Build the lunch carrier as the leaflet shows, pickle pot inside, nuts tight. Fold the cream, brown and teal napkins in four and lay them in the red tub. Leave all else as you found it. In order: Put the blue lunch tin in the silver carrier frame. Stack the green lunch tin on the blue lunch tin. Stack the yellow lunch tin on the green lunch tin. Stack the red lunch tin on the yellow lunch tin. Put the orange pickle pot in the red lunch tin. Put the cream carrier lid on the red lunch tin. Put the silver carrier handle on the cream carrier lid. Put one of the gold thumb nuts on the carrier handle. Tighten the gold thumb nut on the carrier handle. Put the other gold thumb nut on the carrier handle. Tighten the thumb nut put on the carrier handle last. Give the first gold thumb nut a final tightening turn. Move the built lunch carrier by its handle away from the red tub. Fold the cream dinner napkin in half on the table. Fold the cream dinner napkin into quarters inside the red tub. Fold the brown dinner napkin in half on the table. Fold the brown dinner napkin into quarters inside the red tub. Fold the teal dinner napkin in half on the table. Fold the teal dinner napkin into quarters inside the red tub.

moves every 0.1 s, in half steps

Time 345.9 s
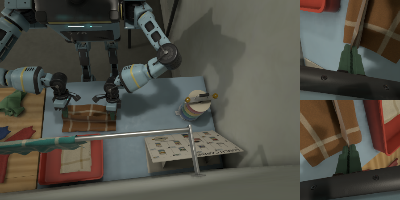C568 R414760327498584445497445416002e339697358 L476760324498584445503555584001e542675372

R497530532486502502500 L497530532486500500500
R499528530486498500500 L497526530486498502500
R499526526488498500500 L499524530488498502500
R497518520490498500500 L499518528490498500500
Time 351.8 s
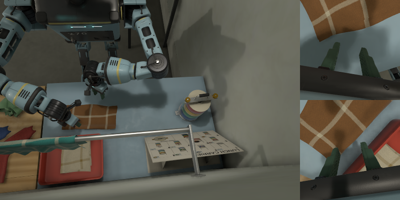C568 R429756315513599499586489450045e355687350 L454756355502598480414512550044e530687367

R530518495506468506500 L473518479498470510500
R530518497506470506500 L473518479498470510500
R530518497506470506500 L473518479496470510500
R528520497504470506500 L473518479496470510500
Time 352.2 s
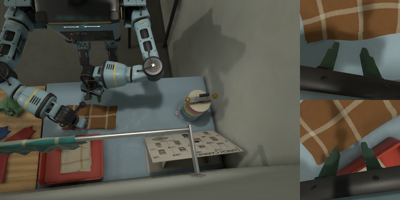C568 R436760314507600507596495471045e367690348 L448759350499598478404506529044e525693366

R526520497504470506500 L475520479498472510500
R522520499504474504500e544504497 L478520481498474508500
R518522502502478504500 L484522484498478506500
R512520504500482502500 L486522490498482502500
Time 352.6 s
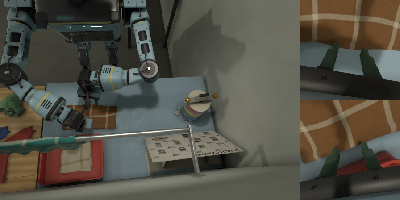C568 R441765314501599510600500491045e376692348 L444764346498597476400500509044e521698366

R510520508500486500500 L490520492498486500500e482508498
R506516506500490500500 L494516494500490500500
R504512504500494500500 L496512496500494500500
R502506502 L498506498
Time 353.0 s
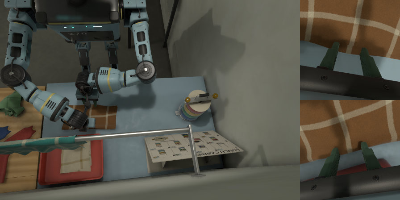C568 R442768316500599511600500499045e378694348 L442768345500597476400500501044e518700366

hold
hold
hold
R498504496 L500504500
R498506494 L502510500
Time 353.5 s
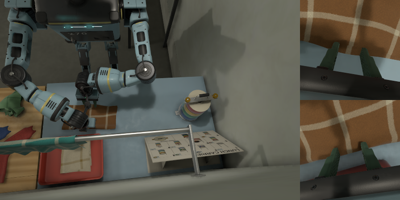C568 R442769315500599511600500499045e378694348 L442768344500597475400500501044e518700366

R498510492 L502514502
R498512492 L502514502
R500516496 L502514500
R500518500 L500514500
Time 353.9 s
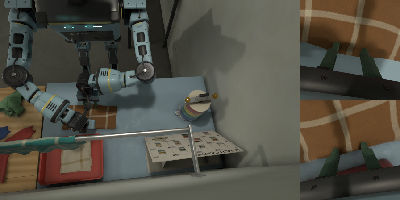C568 R442772314500599511600500499045e380696348 L442771345500597475400500501044e518702366

R500516500 L500514502
R500512498 L500510502
R500510500 L500508500
R500508500 L500506500
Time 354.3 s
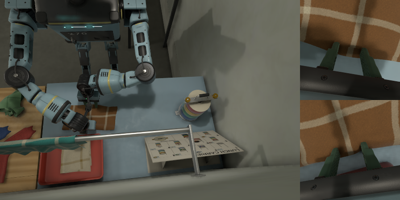C568 R442774314500599511600500499045e380698349 L442773345500597476400500501044e518704366

R500506500 L500504500
R500504500 L500504500
hold
R500502500
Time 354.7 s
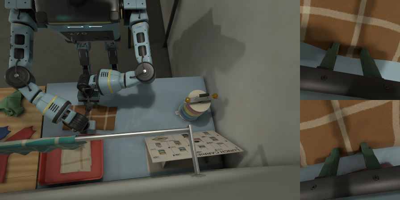C568 R442775314500599511600500499045e380698349 L442774345500597475400500501044e518704367

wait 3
R500502502
R500502504500498500496 L500504500500500500497
hold
R500502502500500500500
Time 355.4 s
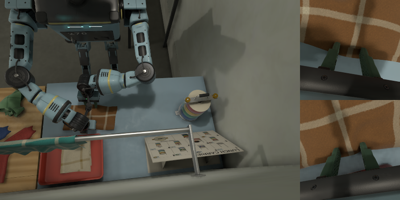C568 R442776314500599510600500500041e380698349 L442774345500597475400500501041e518704367

hold
hold
R500502500500500500494 L502504500502500500494
hold
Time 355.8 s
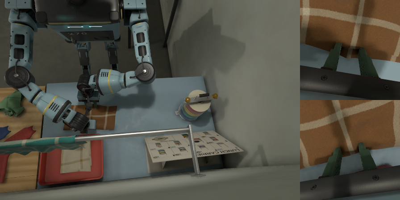C568 R442776315500599510600500500035e380698349 L442774345500597475400500501035e518704367

hold
R500502500
R500502500500500498495 L500504500500498500495
hold
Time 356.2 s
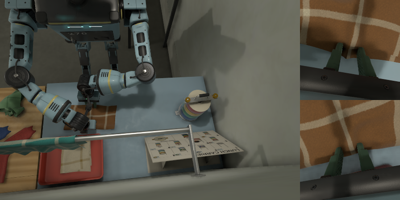C568 R442776315500599510600500500030e380698349 L442774345500597476400500500030e518704367

hold
hold
R500502500500500500495 L500504500500500500495
hold
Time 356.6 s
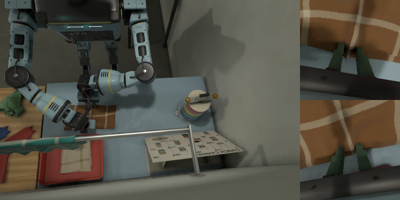C568 R442776315500600510600500500025e380698349 L442774345500597476400500500025e518704367

hold
hold
R500502500502500500495 L502504500500500500495
hold
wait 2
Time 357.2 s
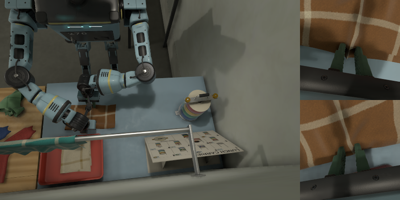C568 R442776315500599511600500500020e380698349 L442774345500597476400500500020e518704367

R500502498500500500495 L500504498500500500495
hold
hold
hold
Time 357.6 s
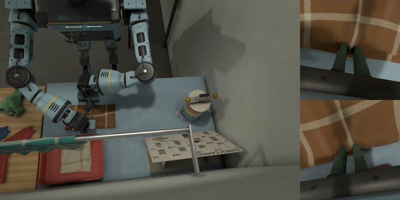C568 R442776315500599511600500500015e380698349 L442774345500597475400500500015e518704367

R500502500500500498492 L502504500500500500492
R500502500500500498492 L502504500500500500492
R500502500500500500495 L500504500500500500495
hold
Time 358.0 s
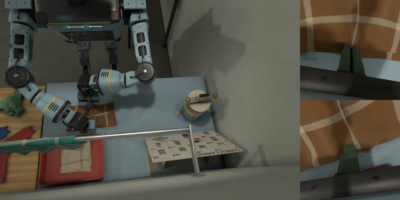C568 R442776315500599511600500500000e380698349 L442774345500597475400500500002e518704367

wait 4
R502500500
R502496500
R502490500
R500484500500498500512
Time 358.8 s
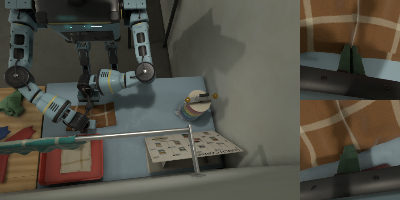C568 R442775315500599511600500500000e380698349 L442774345500597475400500500002e518704367

R504484500500496500500
R508488500500492500521
R512490500500488500500
R514490500500488500514
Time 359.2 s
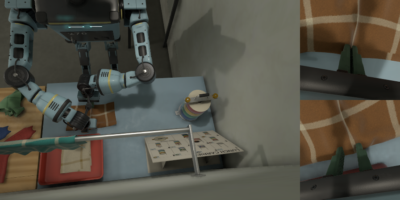C568 R444772315499599511600500506026e381696349 L442774345500597475400500500002e518704367

R516490500500488500500
R514490500500488500507
R510492500500490500500
R508496500500492500500
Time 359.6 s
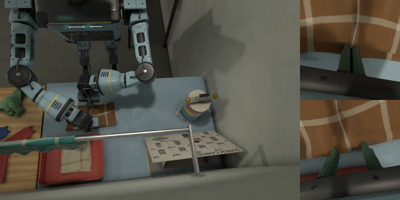C568 R446770315498599511599500514046e384696349 L442774345500597475400500500002e518704367

R504498500
hold
hold
hold
R496504502500498500505
